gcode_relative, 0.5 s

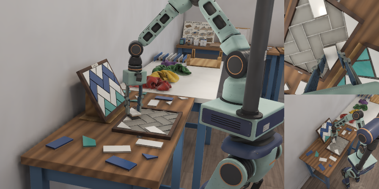R 475 142 55, 0 0 -100, 29 96 0, 47. Base. Camera -536 1175 554, 65 -70 -29, -72 -69 4

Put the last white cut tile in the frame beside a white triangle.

G91 G1 X-2.7 Y0.5 Z-7.5 A0.0 B0.0 C0.0 S41.6
